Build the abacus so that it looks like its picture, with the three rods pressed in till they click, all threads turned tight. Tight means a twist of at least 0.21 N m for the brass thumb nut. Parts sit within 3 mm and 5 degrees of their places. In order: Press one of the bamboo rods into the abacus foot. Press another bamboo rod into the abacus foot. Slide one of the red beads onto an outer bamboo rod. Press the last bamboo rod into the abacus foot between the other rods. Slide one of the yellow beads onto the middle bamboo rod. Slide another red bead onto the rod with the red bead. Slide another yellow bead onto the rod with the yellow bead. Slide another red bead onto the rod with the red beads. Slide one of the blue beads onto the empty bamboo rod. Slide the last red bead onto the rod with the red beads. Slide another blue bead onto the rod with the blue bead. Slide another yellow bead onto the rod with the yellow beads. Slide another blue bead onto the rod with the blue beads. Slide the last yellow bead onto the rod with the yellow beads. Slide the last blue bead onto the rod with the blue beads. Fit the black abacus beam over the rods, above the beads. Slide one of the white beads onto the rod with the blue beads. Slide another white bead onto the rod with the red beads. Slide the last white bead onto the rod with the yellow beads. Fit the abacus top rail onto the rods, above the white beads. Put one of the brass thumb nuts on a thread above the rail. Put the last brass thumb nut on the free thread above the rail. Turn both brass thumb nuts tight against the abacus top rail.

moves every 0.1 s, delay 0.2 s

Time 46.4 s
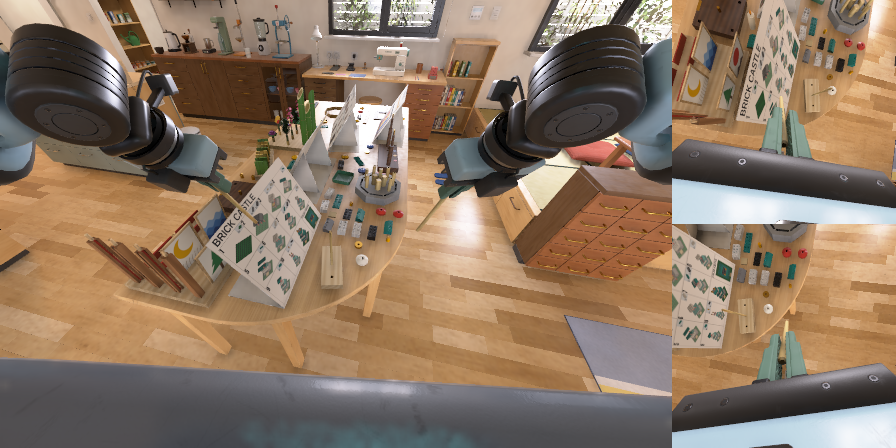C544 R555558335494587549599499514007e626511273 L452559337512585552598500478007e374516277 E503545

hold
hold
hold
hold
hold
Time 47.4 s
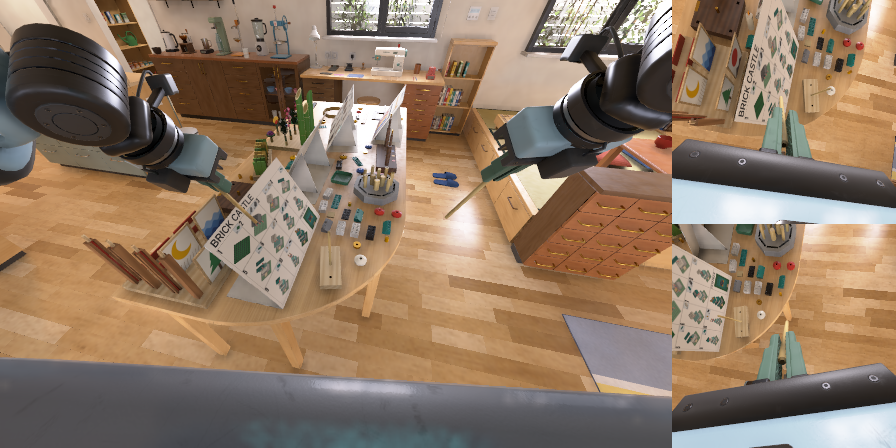C544 R565549331494585553599500512007e634513264 L452559337512585552598500478007e375516277 E503545

B521470449
B523466444
B524464441
B524464440
B524465441
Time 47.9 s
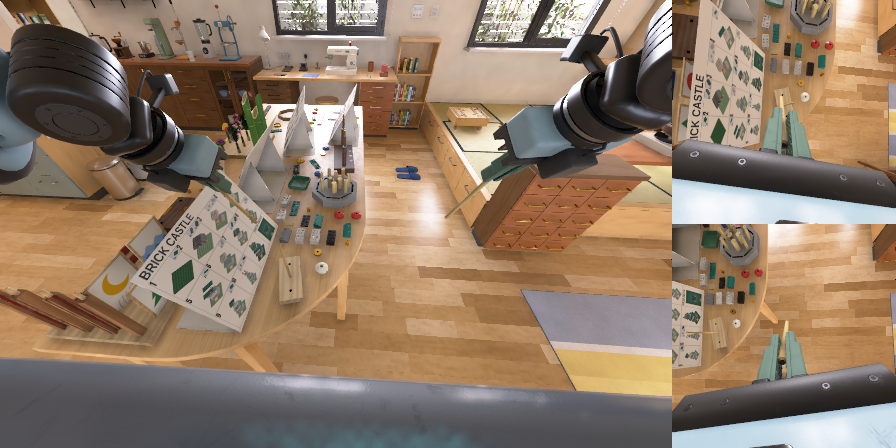C544 R565549331494585553599500512007e634513263 L452559337512585552598500478007e375515276 E503545

B522468445
B520472452
B516477461
B512483471
B508489481
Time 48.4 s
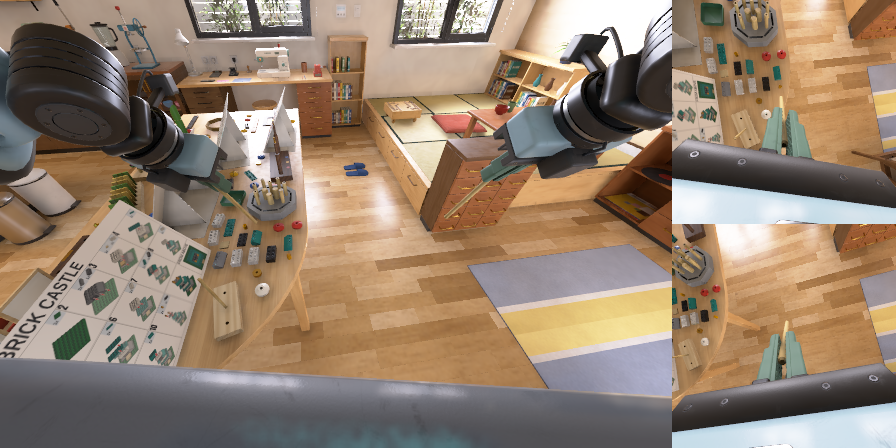C544 R565549331493585553599500512007e633513263 L451559337511585551598500478007e374515276 E503545

hold
B504498499
B509496501
B517491500
B525487500
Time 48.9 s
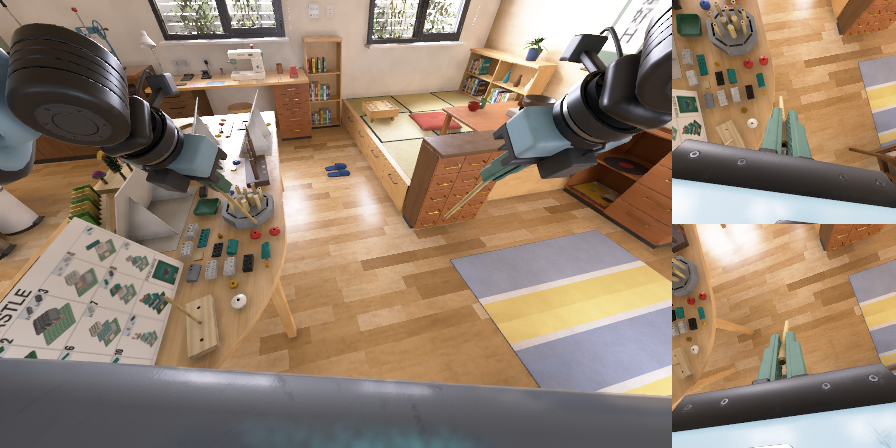C544 R565549331494585553599500512007e633513264 L451559337511585552598500478007e374515277 E503545

B532484500
B538482500
B543479499
B547476499
B551474500
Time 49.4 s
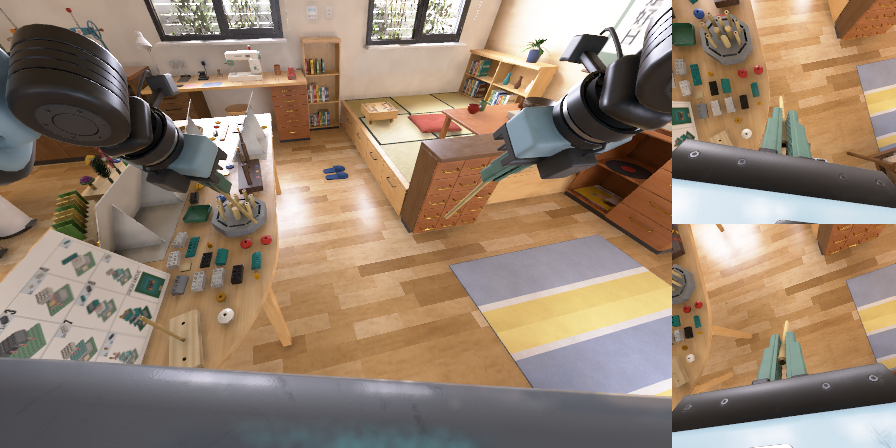C544 R565549331494585553599500512007e633513264 L452559337511585552598500478007e374516277 E503545

B555473500
B559471500
B562470499
B564469499
B564468499
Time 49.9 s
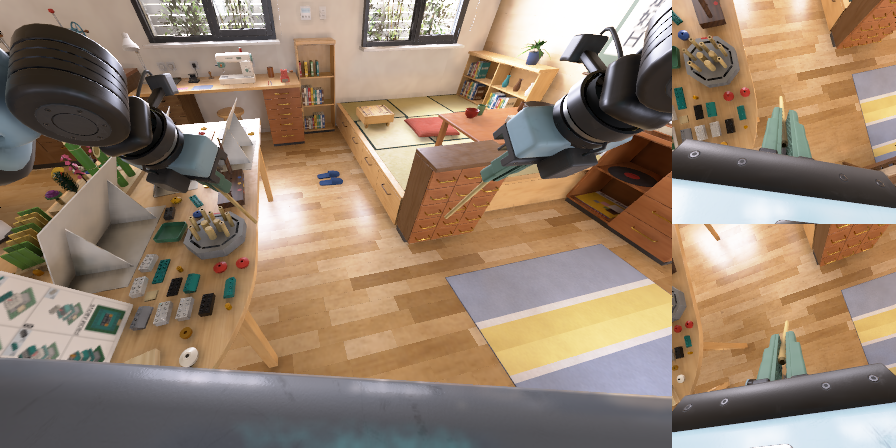C544 R565549331494585553599500512007e633513264 L452559337512585552598500478007e374516277 E503545

B564468500
B564468500
B563469500
B560470500
B559471500
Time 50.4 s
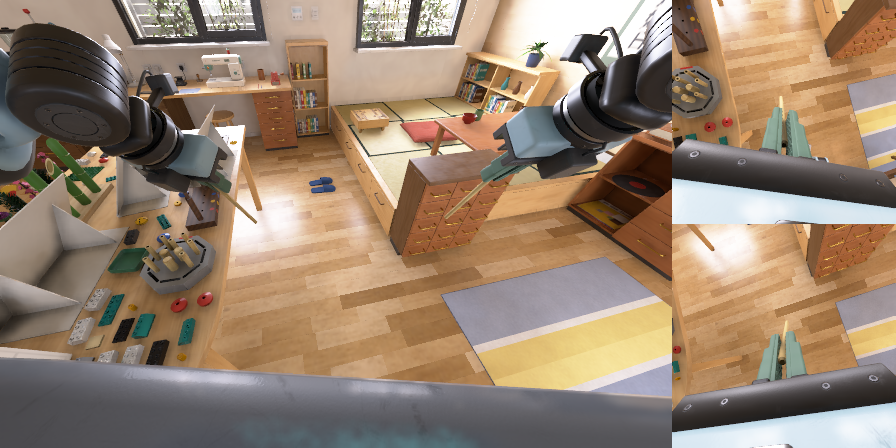C544 R565549331494585553599500512007e633513264 L452559337512585552598500478007e374515277 E503545

B555473499
B551475499
B547477500
B541479500
B535482500
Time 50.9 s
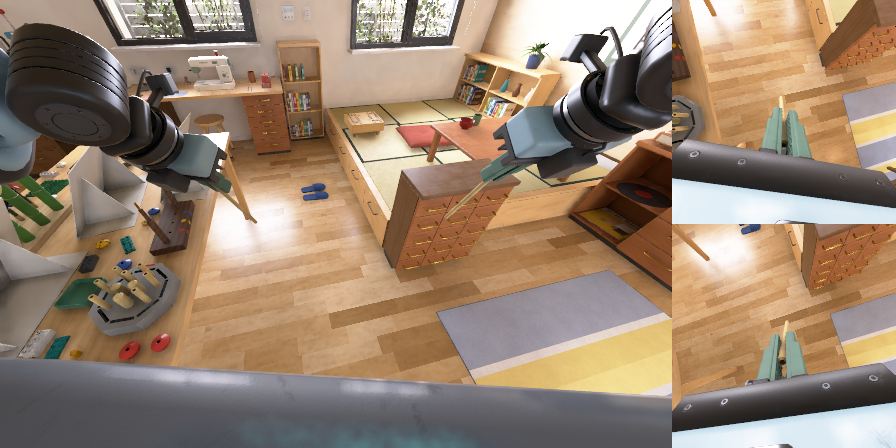C544 R565549331494585553599500512007e633513263 L451559337511585552598500478007e374515276 E503545

B529486500
B523489500
B516492500
B509495500
hold
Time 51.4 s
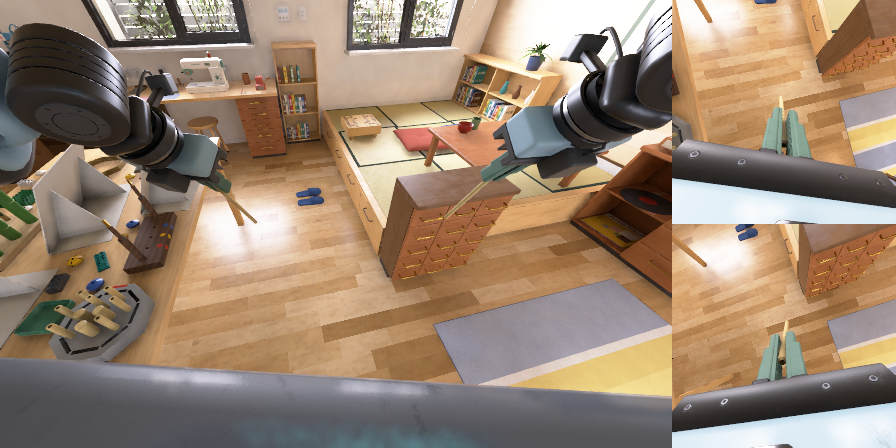C544 R565549331494585553599500512007e633513263 L451559337511585552598500478007e374515276 E503545

B503498504
B507496511
B512494518
B517491523
B522489529
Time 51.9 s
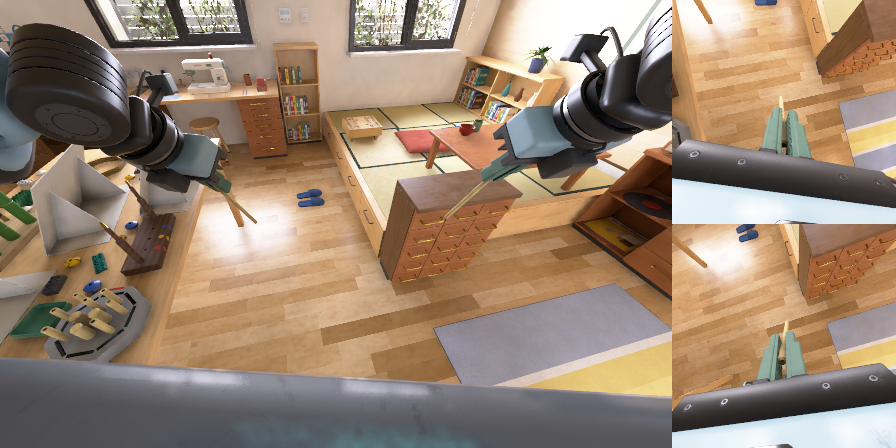C544 R565548332494584553599500512007e634513265 L452559337512585552598500478007e375516278 E503545

B525487536
B529485542
B533483547
B536482552
B540481557
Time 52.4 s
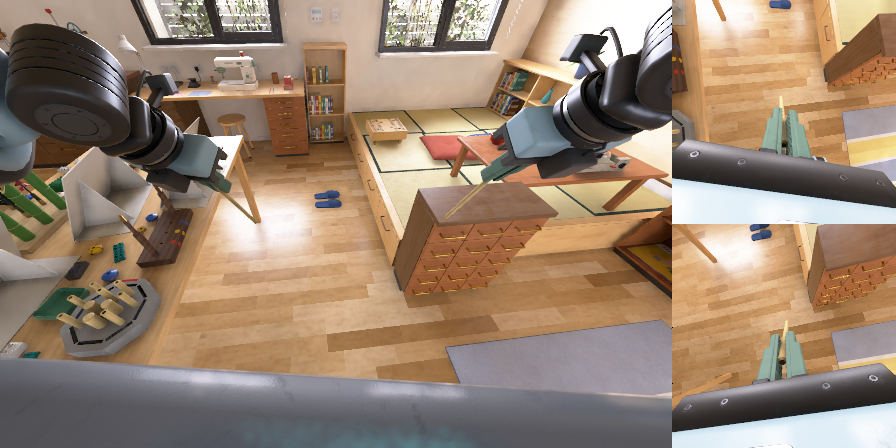C544 R565549331494585553599500512007e633513264 L452559337512585552598500478007e375516277 E503545

B543479562
B547477567
B550476571
B552476573
B554475577
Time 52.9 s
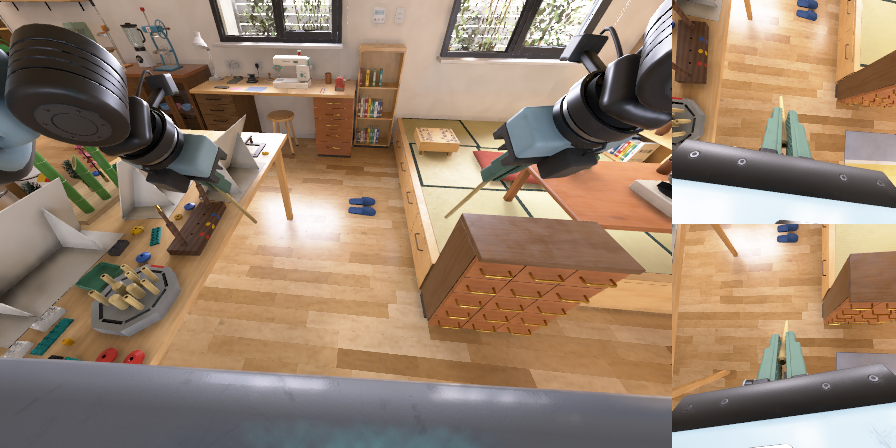C544 R565549331494585553599500512007e633513264 L452559337512585552598500478007e375516277 E503545

B555474579
B557473582
B559473583
B560473584
B561472586
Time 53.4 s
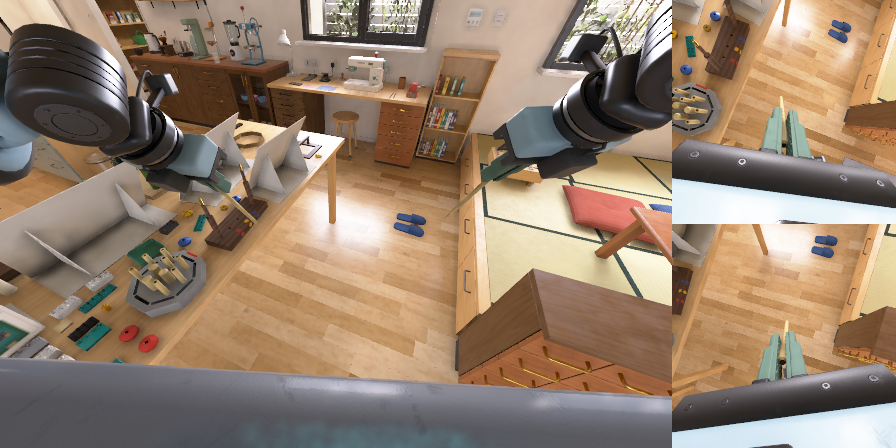C544 R565549331494585553599500512007e633513264 L452559337512585552598500478007e374516277 E503545

B561472587
B560472586
B560472586
B559473584
B558473582
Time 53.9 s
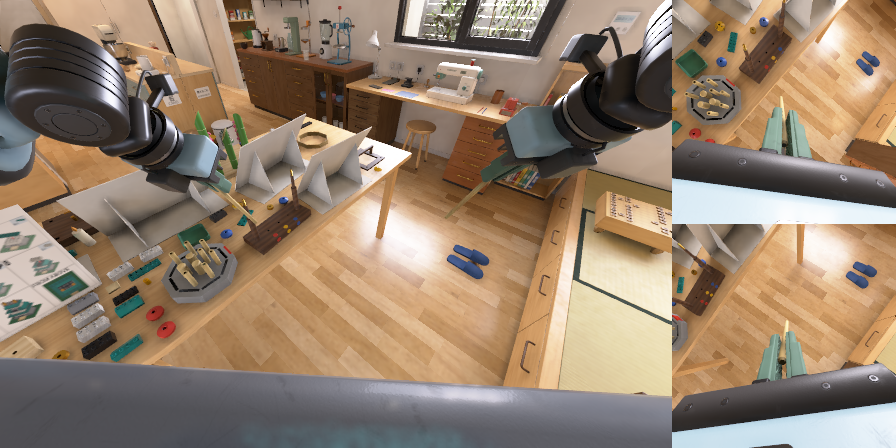C544 R565549331494585553599500512007e633513264 L451559337512585552598500478007e374516277 E503545

B557473581
B555474578
B553475575
B550476571
B548477568
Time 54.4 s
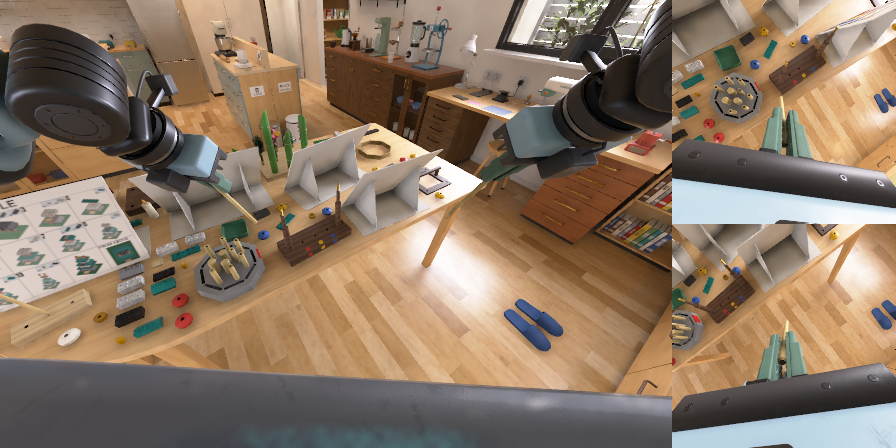C544 R565549331494585553599500512007e633513264 L451559337512585552598500478007e374516276 E503545

B545478565
B542480560
B538481555
B535483550
B531484545
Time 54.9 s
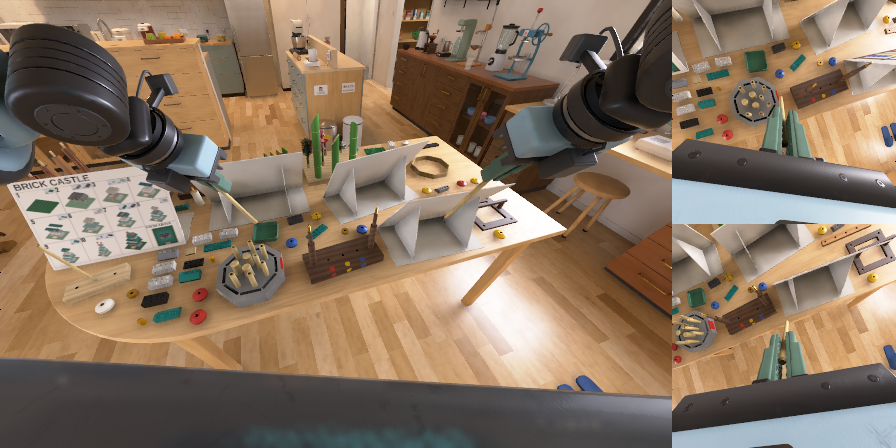C544 R565549331494585553599500512007e633513263 L451559337512585552598500478007e374516276 E503545

B526486539
B522488533
B518490526
B514493520
B510495514
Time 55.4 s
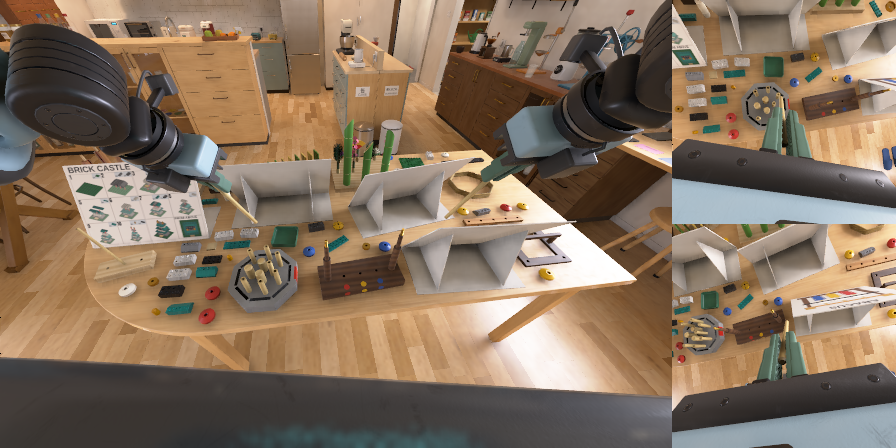C544 R565549331494585553599500512007e633513263 L451559337512585552598500478007e374515276 E503545

B506497508
hold
hold
hold
hold
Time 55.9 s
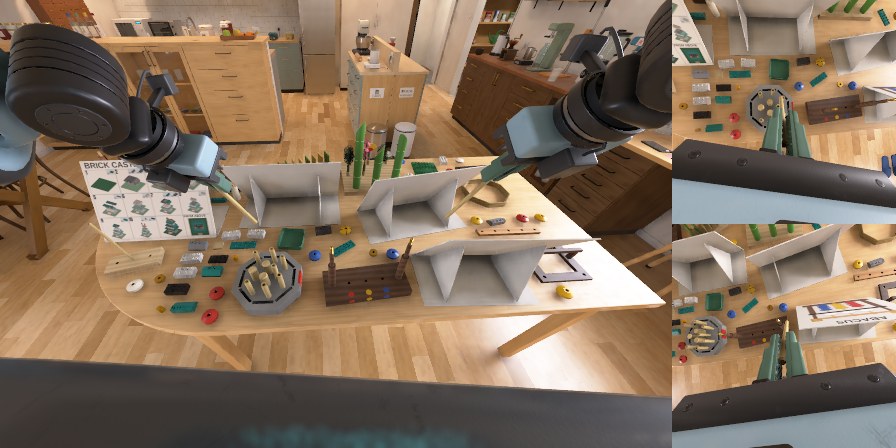C544 R565549331494585553599500512007e633513263 L452559337512585552598500478007e374515276 E503545

hold
L523505504498498500500
L545509506496496500500
L555511508495495501500e550480541
L554511508495494500500e552484536
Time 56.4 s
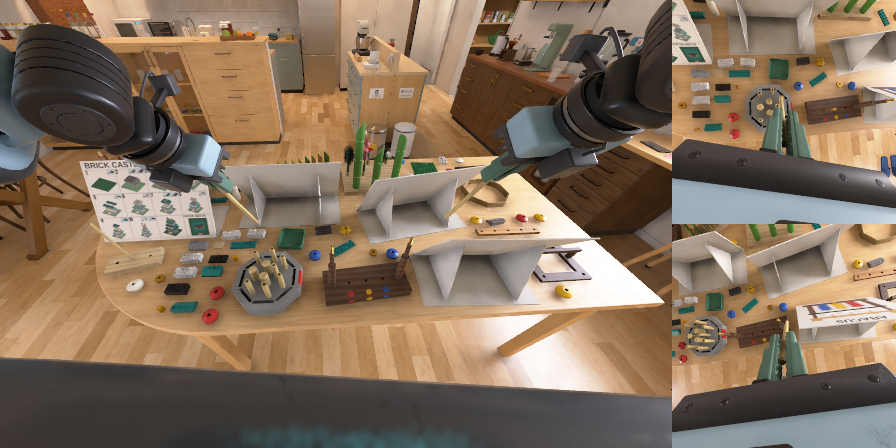C544 R565549331494585553599500512007e634513264 L455560337511585551598499479007e378514280 E503545

L553511507495494500500e554489533
L553510507495495500500e556493529
L553512507495495500500e556499526
L553511507496495500500e555501521
L550515506495495500500e553506518
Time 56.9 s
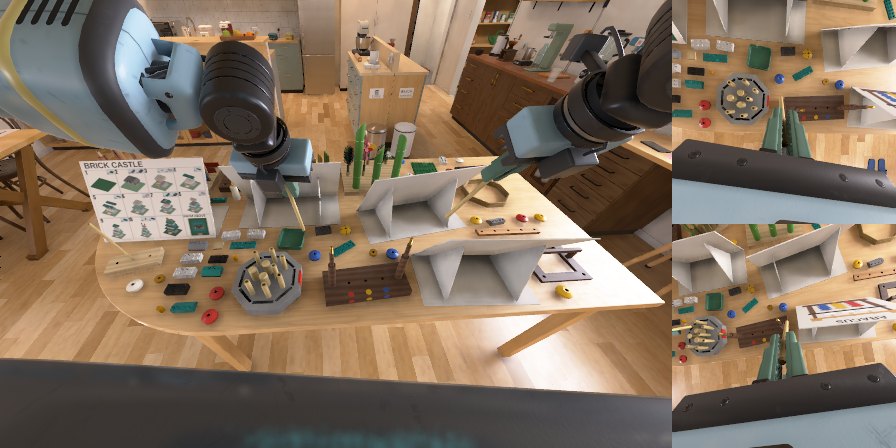C544 R565549331494585553599500512007e633513264 L484566341505590543599499490007e406507299 E503545

L545517506495495500500e548510514
L536524505495495499500e540514511
L526535503495495499500
L514544502495495500500
L506550500496495500500
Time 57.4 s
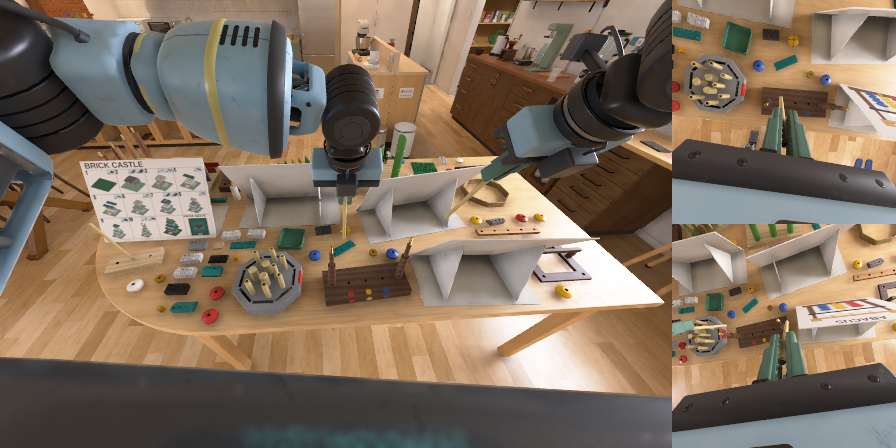C544 R565549332494585553599500512007e633513264 L509575345501594534600499500007e433511309 E503545

L501553499496495500500e510527508
L500555499495495500500e510528507
L499556499495495500500e510532507
L499552498495495500500e509532505
L499532499
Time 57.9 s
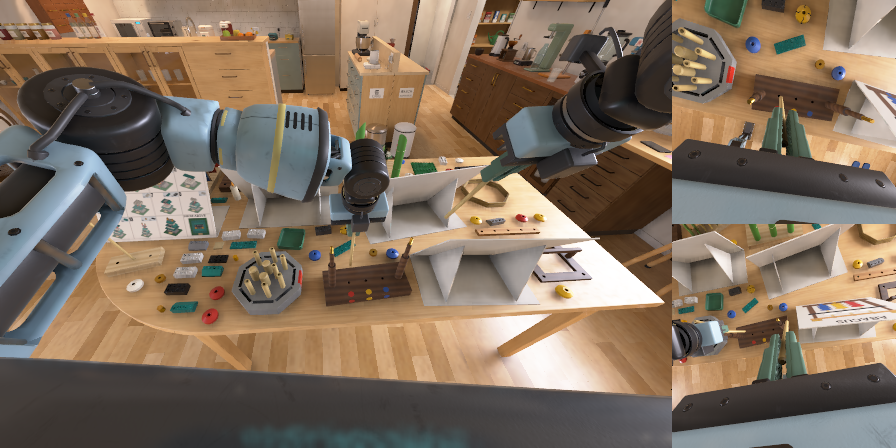C544 R565549332494585553599500512007e633513264 L513602345498597525600499509007e442526314 E503545

L500510500
L500501500500500500500
hold
hold
L500504504497500500500
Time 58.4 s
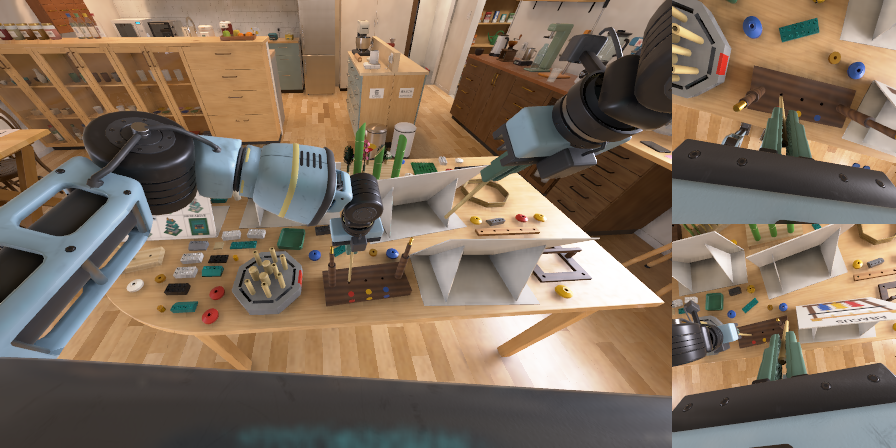C544 R565549332494585553599500512007e633513264 L513616344497598521599500514007e444535315 E503545

L500508507495500499500
L500507505496500499500
hold
L500500500
hold
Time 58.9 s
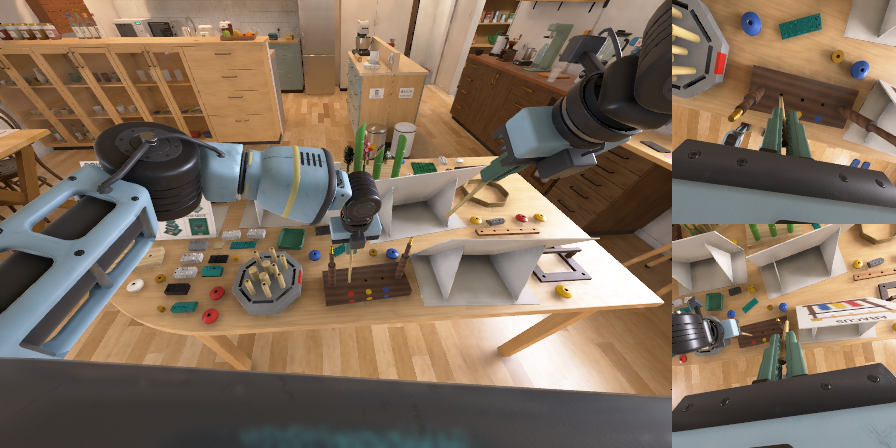C544 R565549332494585553599500512007e633513264 L513619346498599516599500514007e445538315 E503545

hold
hold
L500500501
hold
hold
hold
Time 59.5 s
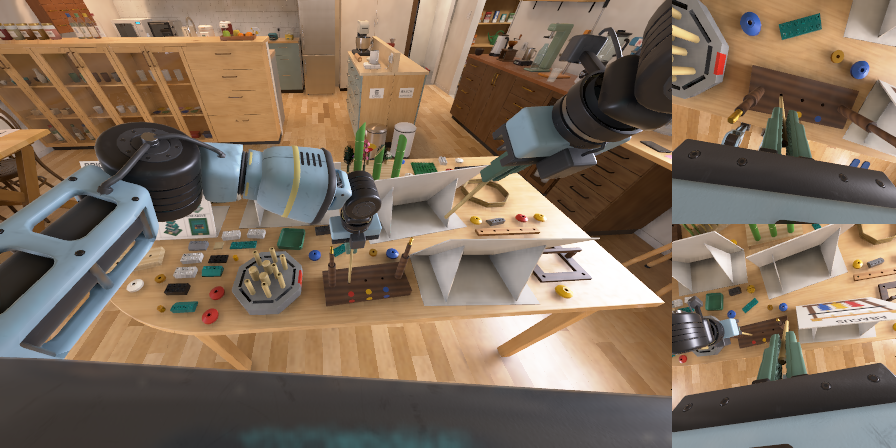C544 R565549332494585553599500512007e633513264 L513619347498599516599500514007e445538315 E503545

L500502502
L500503503
hold
L500501501
L500503500
L500506500
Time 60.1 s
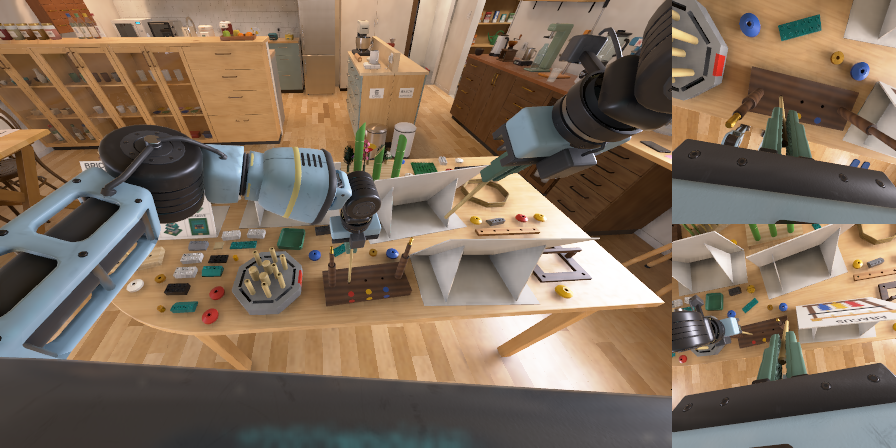C544 R565549332494585553599500512007e633513264 L513620347498599516599500514007e445538315 E503545

L500508500
L499507500
L499506500
hold
hold
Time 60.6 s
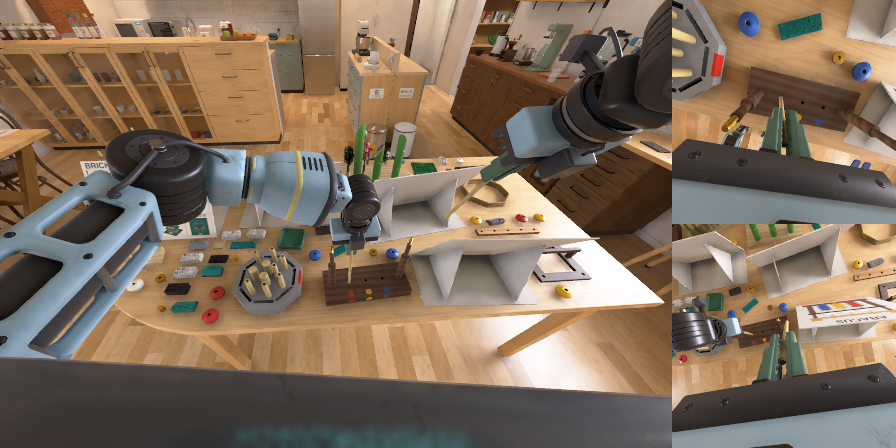C544 R565549332494585553599500512007e633513264 L513621348498599516599500514007e446540316 E503545

L500501500
L500497500
L500493501500500500500
L500493500
L500497500
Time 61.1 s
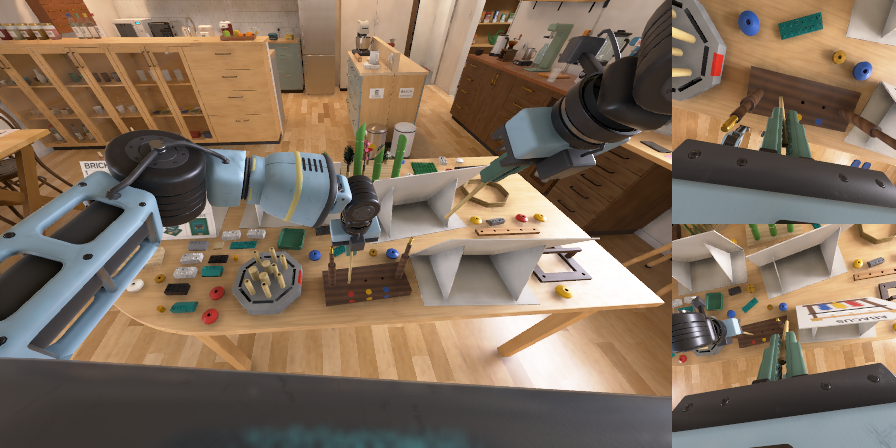C544 R565549331494585553599500512007e633513264 L513621347498599516599500514007e445540315 E503545

hold
L500503500
L500506500
L500508500
L500507500
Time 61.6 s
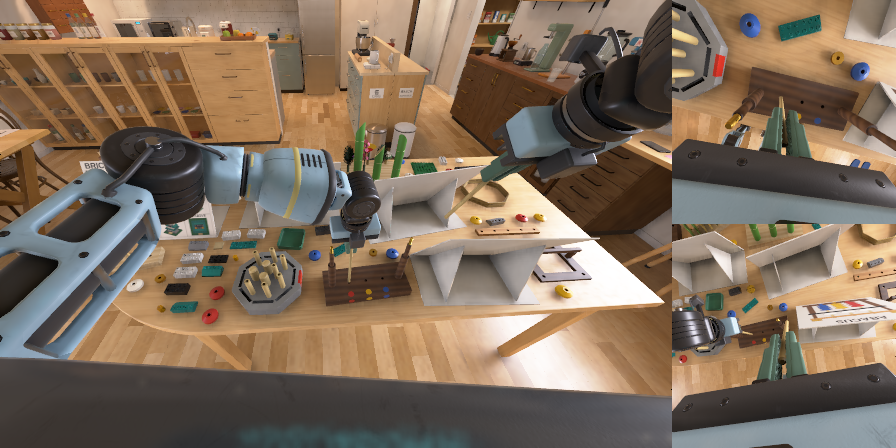C544 R565549332494585553599500512007e633513264 L513620348498599515599500514007e445539315 E503545

L500505500
hold
hold
L500504500
L500507500
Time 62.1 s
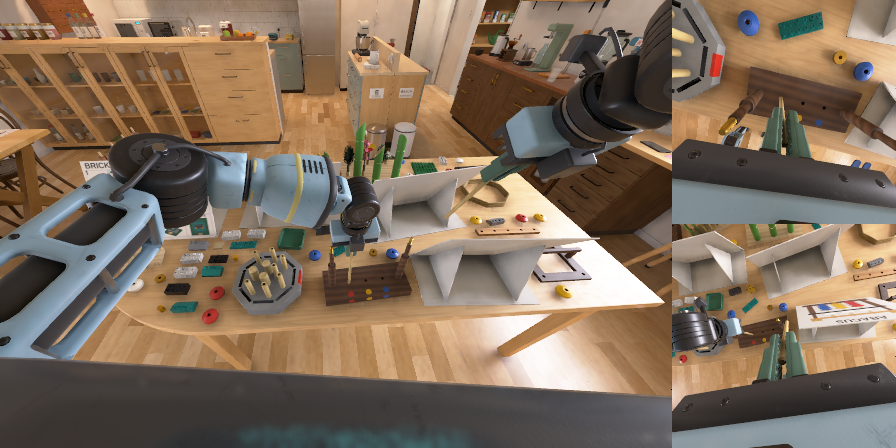C544 R565549332494585553599500512007e633513264 L513623347498599515599500514007e446541315 E503545

L500508500e503501500
L499508500
L500507500
L500508500
L500511500
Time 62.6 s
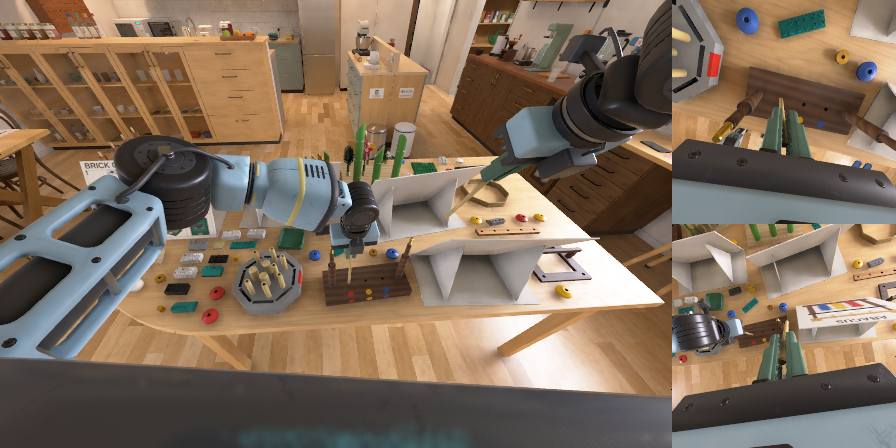C544 R565549332494585553599500512007e633513264 L513626347498599515599500514007e446542315 E503545

L500513500
hold
hold
L500509500
L500506500
